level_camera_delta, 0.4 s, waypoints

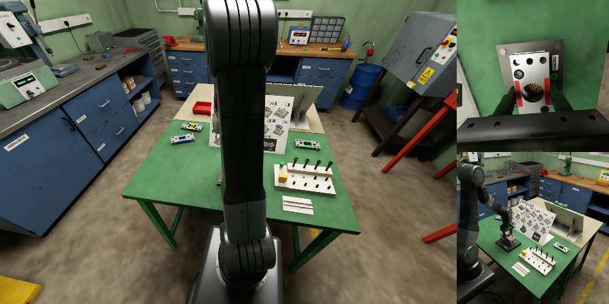R 43 589 521, 1 100 0, -17 0 -99, 58. Base. Camera 1538, 0 70 71, 100 0 0

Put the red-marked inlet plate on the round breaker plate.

R500509500500499500490 B500500500
